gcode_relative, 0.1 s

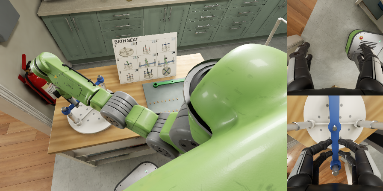R 579 -14 1022, 0 -1 -100, -96 -27 0, 13, tips 19 -14 145, 18 15 145, -18 15 145, -18 -15 145. L 174 461 735, 0 0 -100, 14 -99 0, 126, tips 18 74 147, 18 -74 147, -18 -74 147, -18 74 147. Base. Head -40 57. Camera 86 -43 1634, 41 -35 -84, -64 -76 0

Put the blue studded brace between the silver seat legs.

T1 G91 G1 X-0.2 Y0.3 Z-7.7 A0.2 B0.0 C-0.2 S0.0
